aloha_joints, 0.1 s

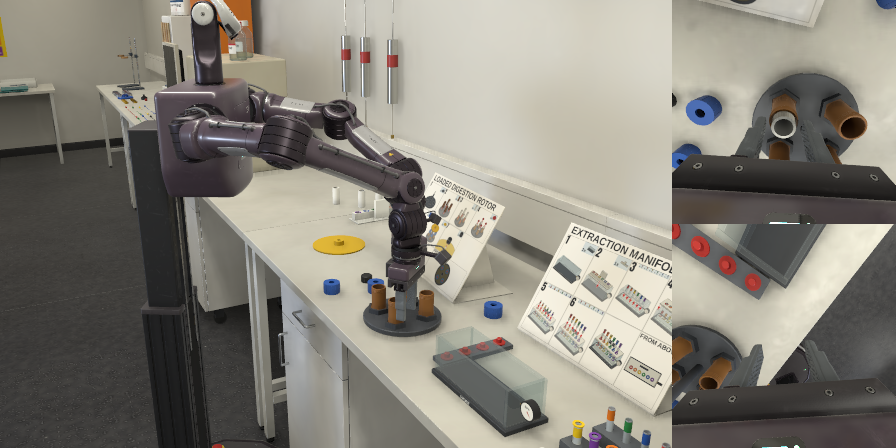R joints 98 40 -125 76 -63 13 -31, 556 -305 142, 0 0 -100, -37 -93 0, 53. L joints 86 -6 -118 48 -66 14 -2, 564 -11 103, -1 0 -100, 50 -86 -1, 44. Torso joints 926. Base. Camera 539 -1672 810, -10 94 -32, 100 9 -2
[1.493, -0.105, -2.057, 0.837, -1.156, 0.252, -0.030, 0.40, 1.719, 0.698, -2.179, 1.333, -1.094, 0.226, -0.538, 0.48, 0.926, 0.000, 0.000, 0.000]

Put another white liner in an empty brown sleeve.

[1.543, -0.033, -2.028, 0.957, -1.175, 0.232, -0.001, 0.40, 1.716, 0.697, -2.179, 1.333, -1.092, 0.224, -0.536, 0.48, 0.927, 0.000, 0.000, 0.000]
